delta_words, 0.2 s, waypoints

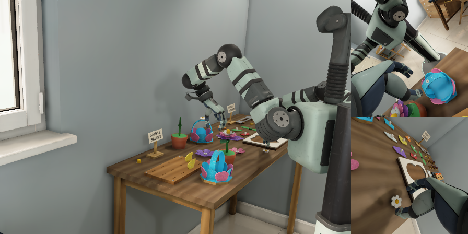R 512 604 1912, 0 100 -1, 6 1 100, 51, tips 13 8 105, 20 71 106, 5 71 105, -9 33 56. L 184 423 1544, 0 100 0, -87 0 49, 42, tips 13 -12 104, 20 -67 105, 6 -67 105, -8 -34 55. Base. Camera 653, 1 24 97, 100 -5 0

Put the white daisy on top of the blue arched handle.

R left 1 down 4 near 1 close 8t500504500i500495500m500495500r500500500 Lt500500500i500500500m500499500r500500500 B500500500
